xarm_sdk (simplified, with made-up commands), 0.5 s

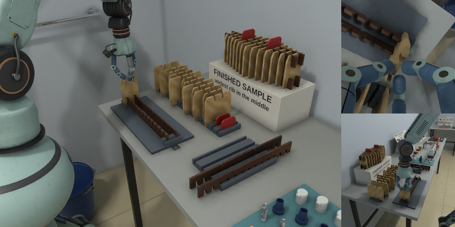R 417 128 128, 0 -2 -100, 26 97 -2, 13, tips 0 -16 147, 11 7 145, -11 8 146. Base. Camera -194 -730 579, 59 62 -52, 70 -71 -5
arm.set_servo_cartesian([416.7, 127.6, 127.7, -178.7, 0.2, 165.0])
arm.set_gripper_position(77)
arm.move_thumb(0.0, -15.6, 146.6)
arm.move_index(11.3, 7.4, 145.1)
arm.move_middle(-11.4, 8.4, 145.7)
base.move(0.0, 0.0, 0.0)

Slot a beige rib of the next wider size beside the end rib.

arm.set_servo_cartesian([483.0, 94.0, 152.8, -179.3, 0.2, 165.0])
arm.set_gripper_position(100)
arm.move_thumb(0.0, -15.7, 146.6)
arm.move_index(13.0, 7.7, 145.7)
arm.move_middle(-13.3, 8.7, 146.2)
